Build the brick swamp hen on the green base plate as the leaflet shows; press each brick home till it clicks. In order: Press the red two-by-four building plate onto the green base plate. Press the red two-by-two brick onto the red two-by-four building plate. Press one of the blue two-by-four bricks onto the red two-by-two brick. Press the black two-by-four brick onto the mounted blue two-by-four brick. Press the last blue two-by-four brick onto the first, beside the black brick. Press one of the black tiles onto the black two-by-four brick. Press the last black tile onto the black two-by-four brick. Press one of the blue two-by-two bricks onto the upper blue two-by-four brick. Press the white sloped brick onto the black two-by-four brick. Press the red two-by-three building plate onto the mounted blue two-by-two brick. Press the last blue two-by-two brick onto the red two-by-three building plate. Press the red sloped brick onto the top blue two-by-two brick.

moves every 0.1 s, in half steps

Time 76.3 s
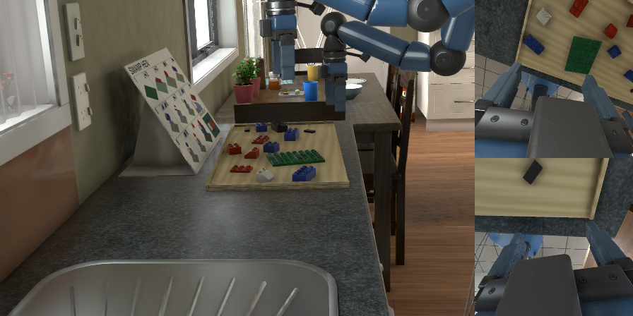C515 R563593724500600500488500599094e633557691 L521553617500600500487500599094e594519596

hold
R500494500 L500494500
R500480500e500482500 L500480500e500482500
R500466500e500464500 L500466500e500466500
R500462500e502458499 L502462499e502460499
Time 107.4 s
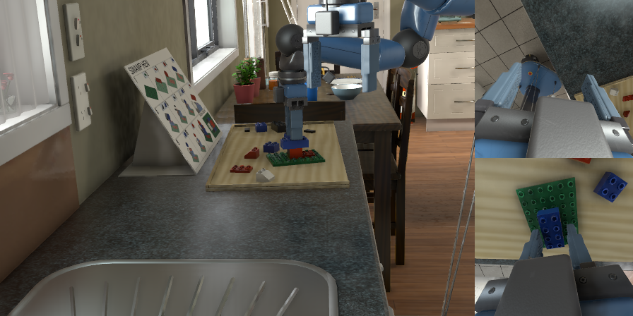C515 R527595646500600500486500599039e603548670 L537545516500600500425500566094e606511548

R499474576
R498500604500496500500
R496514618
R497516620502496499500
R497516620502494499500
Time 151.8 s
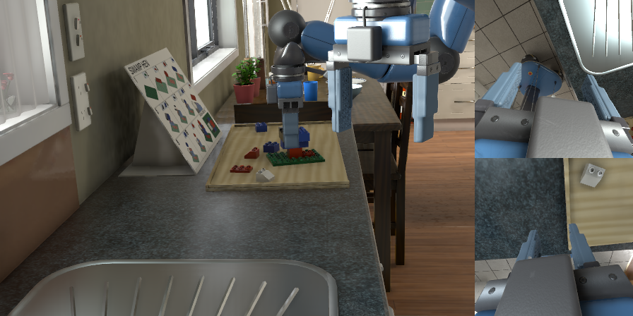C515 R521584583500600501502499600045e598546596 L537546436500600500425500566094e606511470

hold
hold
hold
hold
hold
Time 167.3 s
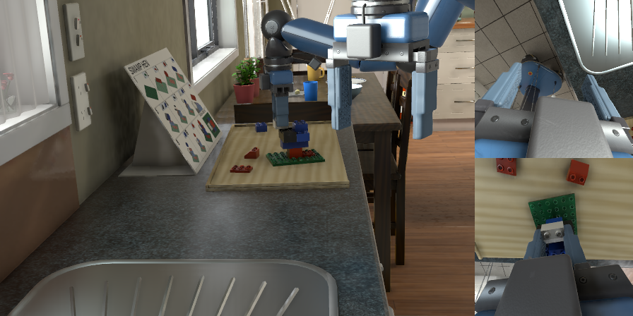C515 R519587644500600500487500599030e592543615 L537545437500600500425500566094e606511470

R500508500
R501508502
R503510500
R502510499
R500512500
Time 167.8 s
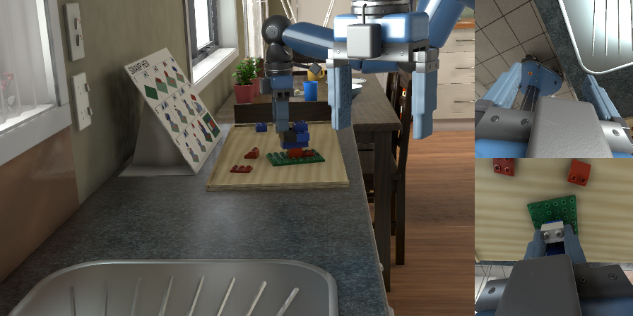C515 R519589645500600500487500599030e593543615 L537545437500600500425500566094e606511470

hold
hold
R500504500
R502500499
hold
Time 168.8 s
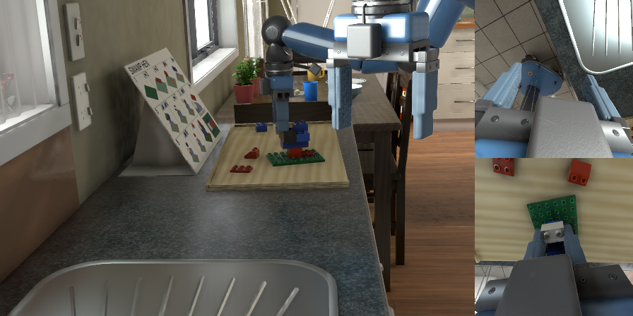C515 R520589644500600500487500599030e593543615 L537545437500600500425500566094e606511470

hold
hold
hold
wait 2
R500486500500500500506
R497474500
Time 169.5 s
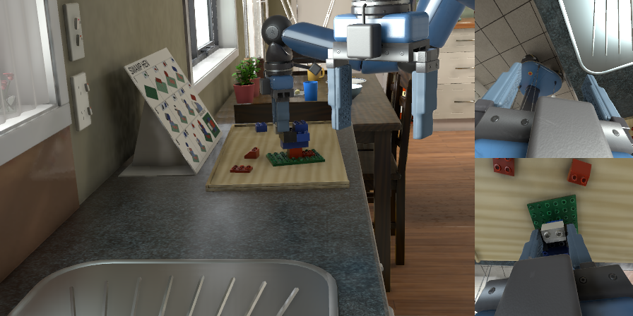C515 R520588644500600500487500599039e593543615 L537545437500600500425500566094e606511470

R482466489500504500500
R462470476500510500500
R442496466500518500500
R429528458500526500500
R429546458500532500500
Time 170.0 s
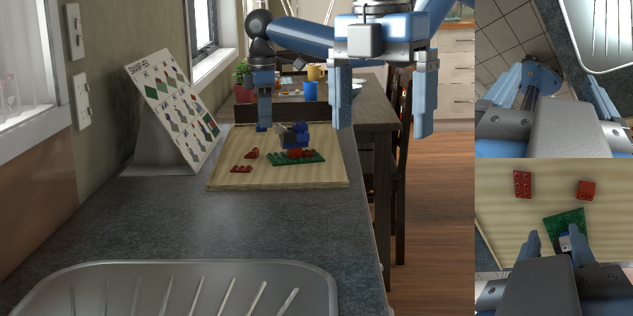C515 R508586637501600500500500600045e583539614 L537545437500600500425500566094e606512470

R436552461500532500500
R441552464498528501500
R445548466500524503500
R458536474500518503500
R474524485501510502500
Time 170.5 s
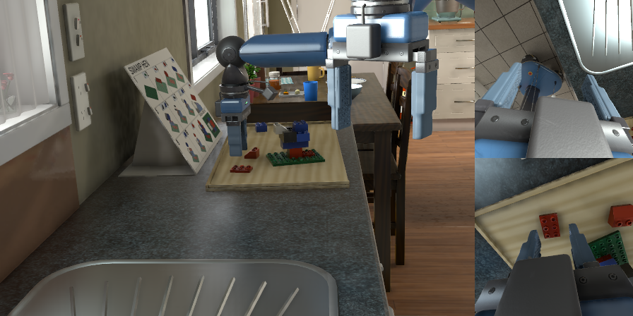C515 R492599628501600500524500597045e570529612 L537545437500600500425500566094e606512470

R487512492
hold
R498498501498500501500
R501498502
hold
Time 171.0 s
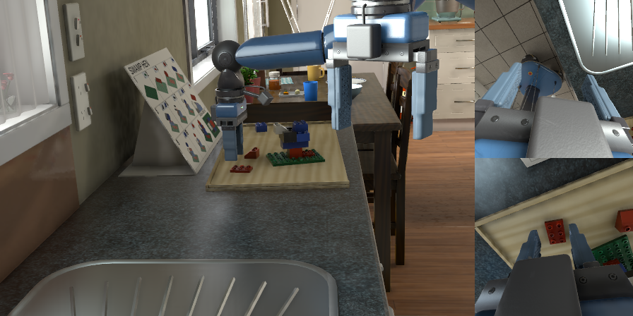C515 R491600627500600500526500597045e568528612 L537545437500600500425500566094e606511470

hold
R500510500
R501520502
R501526502
R501528502
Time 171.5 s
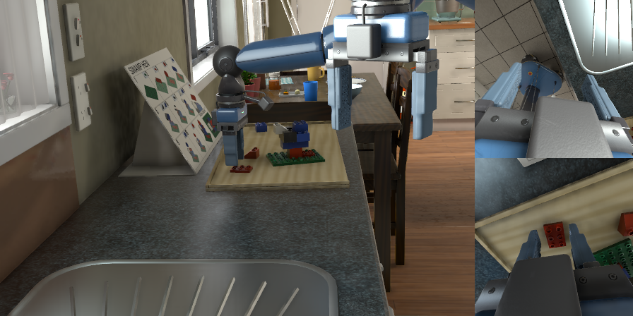C515 R491604627500600500525500597045e567527612 L537545437500600500425500566094e606511470

R502522499
R502514499
R500508500
hold
R500500500
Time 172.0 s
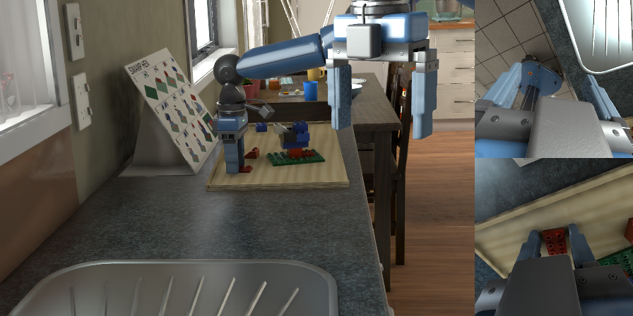C515 R491608627500600500525500597045e566525612 L537545437500600500425500566094e606511470

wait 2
R500500500500500500460
R500500500500500500460
R500498500500500500460
hold
R503500500500500500469
hold
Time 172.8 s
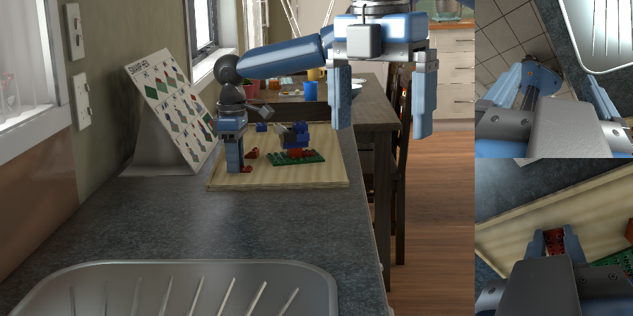C515 R491608627500600500525500597031e566525612 L537545437500600500425500566094e606511470

hold
hold
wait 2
R501488502
R504472502
R516454508500496500500
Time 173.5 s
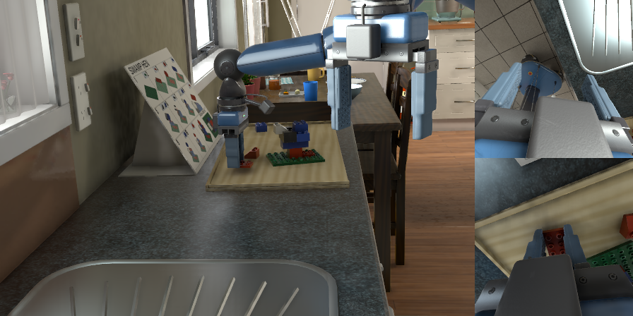C515 R492604627500600500525500597031e568527612 L537545437500600500425500566094e606512470

R531442515500492500500
R550430523500486500500
R564424529500478500500
R567424537499472498500
R564430542500470497500
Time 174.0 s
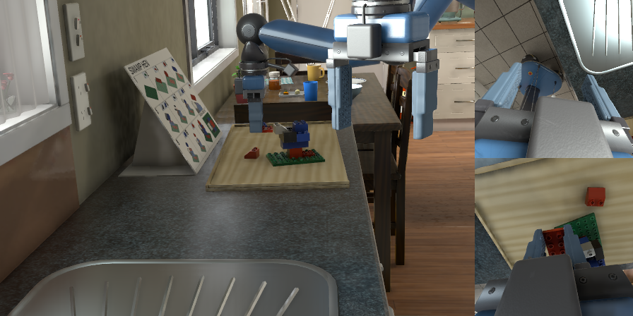C515 R504587634499600500509500600031e582538613 L537545437500600500425500566094e606511470

R564444549500472497500
R567462553500474497500
R565488551502478499500
R561508542500484500500
R560520517
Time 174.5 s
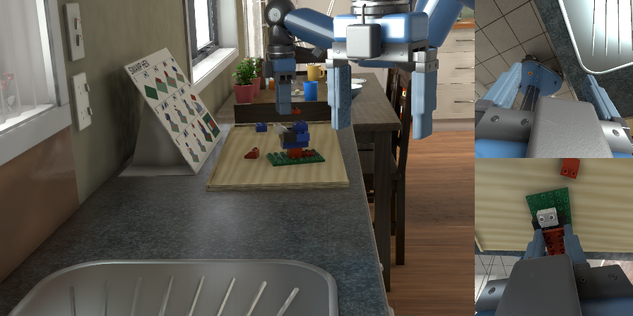C515 R523580647500600500487500599031e592543616 L537545437500600500425500566094e606511470

R561524495
R539518489
R514510495
hold
hold
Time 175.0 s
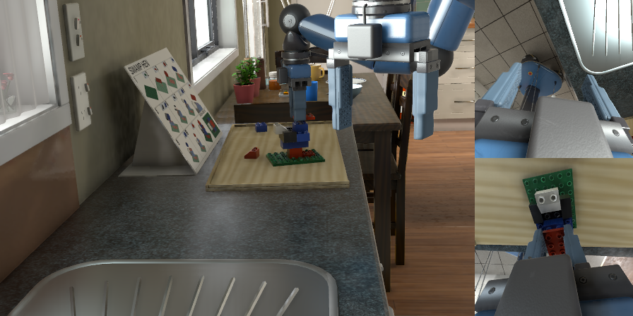C515 R530583646500600500487500599031e600546613 L537545437500600500425500566094e606511470

hold
hold
R500502500
R499506498
R497506500
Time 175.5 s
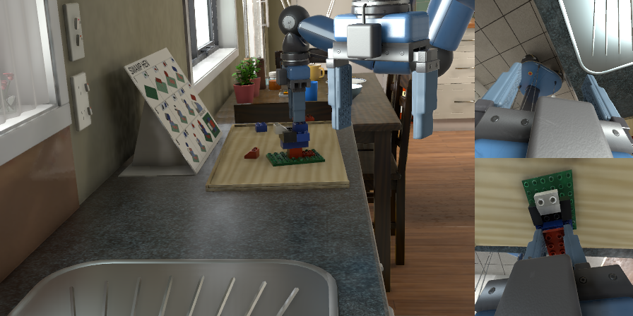C515 R530584646500600500487500599031e600546613 L537545437500600500425500566094e606511470

R500506500
R500506500
R500506500
R500508500
R500514500
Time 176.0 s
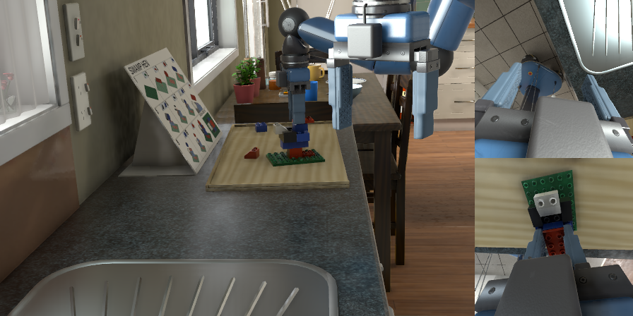C515 R529586646500600500487500599031e600546613 L537545437500600500425500566094e606511470

R500516500
R500514500
R500514500500500500500
hold
R500508500
R500504500
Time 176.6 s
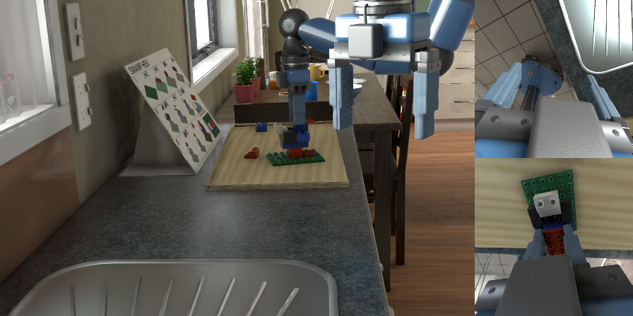C515 R530586646500600500487500599031e600546613 L537545437500600500425500566094e606512470

R500502500
R500500500
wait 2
R500500500500500500510
R500500500500500500509
hold
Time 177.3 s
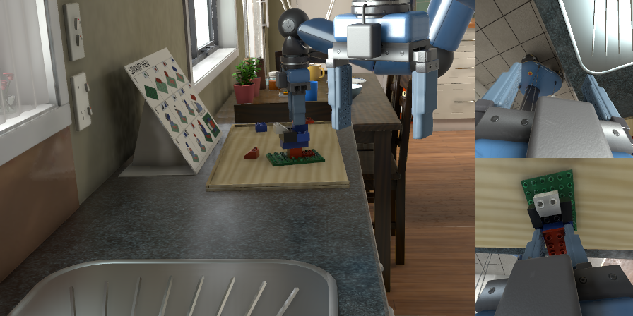C515 R530586646500600500487500599033e600546613 L537545437500600500425500566094e606511470

hold
R500498500
hold
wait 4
R498488497500500500506
R491476492
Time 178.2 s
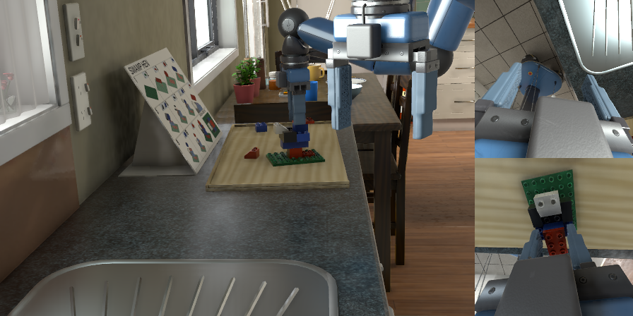C515 R529585646500600500487500599040e600546613 L537545437500600500425500566094e606511470

R466474475
R444482455
R440502430
R447522412500502500500
R452542409
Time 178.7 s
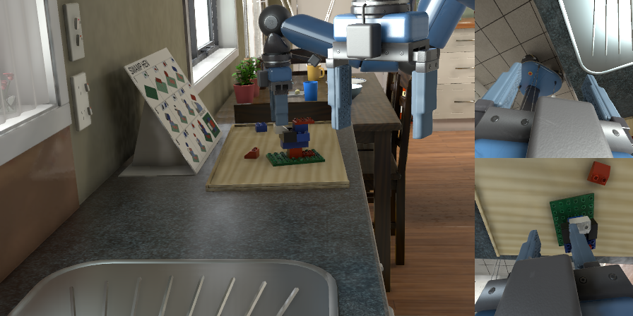C515 R518583633501600500487500599046e592544610 L537545437500600500425500566094e606512470

R454552415
R458556427498502501500
R461552441
R469540458
R480526473
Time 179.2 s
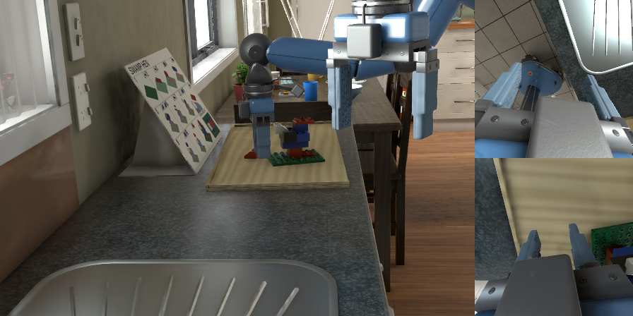C515 R506597612501600500489500599046e585541604 L537545437500600500425500566094e606512470

R490512487
hold
hold
R503498500
hold
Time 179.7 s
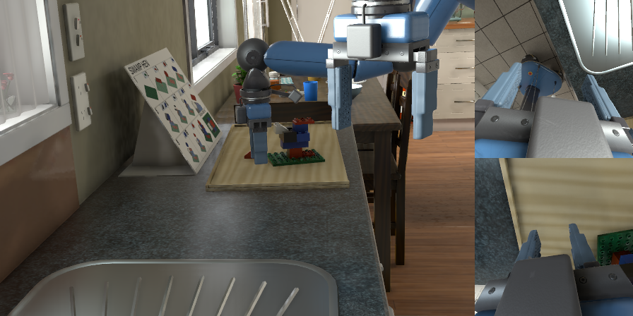C515 R505599611500600500489500599046e585540604 L537545437500600500425500566094e606511470

B499498500
B497493500
B494488500
B492484500
B489479500
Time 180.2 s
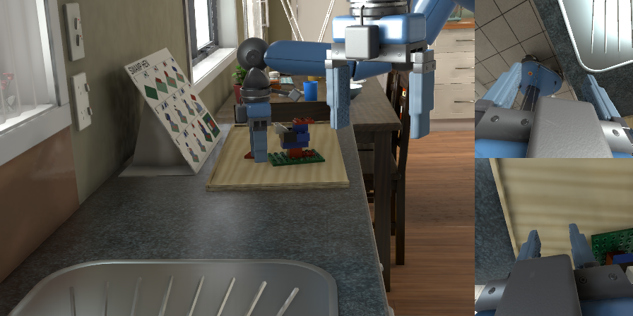C515 R505599615500600500489500599046e585540609 L537546441500600500425500566094e606511475

B487474500
B485471500
B484468499
B482465499
B481461500
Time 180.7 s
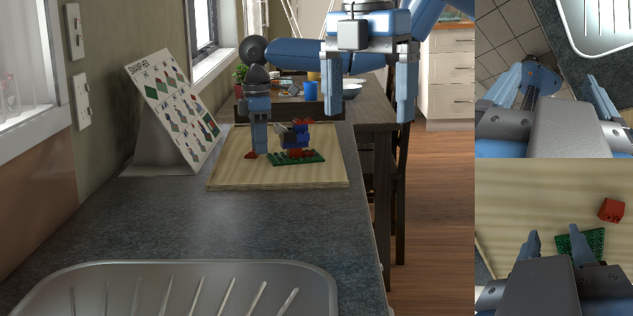C515 R506599634500600500489500599046e585540627 L538545461500600500425500566094e606511493

B479458500
B478456500
B477455500
B477453500
B476452500
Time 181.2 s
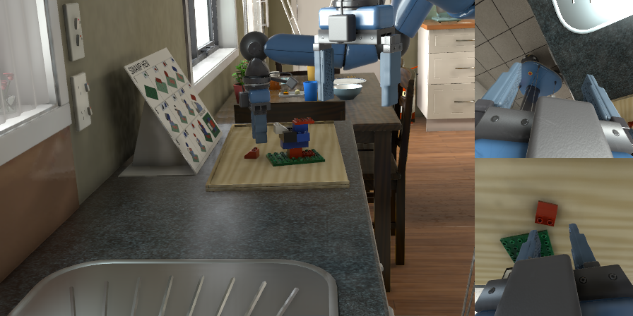C515 R507599662500600500489500599046e586540655 L539545488500600500425500566094e607511521

B476452500
B476453499
B476453499
B477454500
B478455500
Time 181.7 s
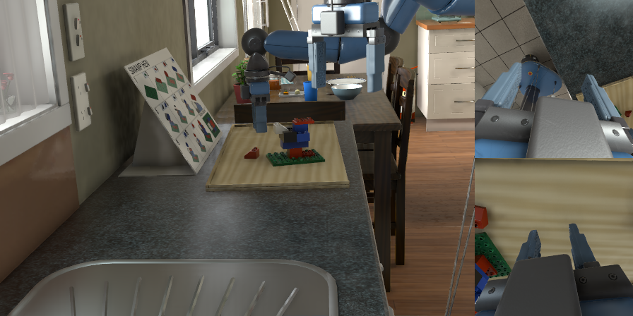C515 R508599691500600500489500599046e587540684 L539545518500600500425500566094e608512550

B479457500
B479460500
B481463500
B483466499
B485469500
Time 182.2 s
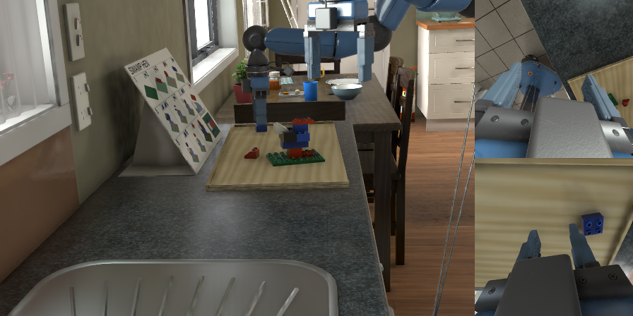C515 R509599716500600500489500599046e588540708 L540545542500600500425500566094e609512574

B486473500
B488477500
B491481499
B493486500
B495491500
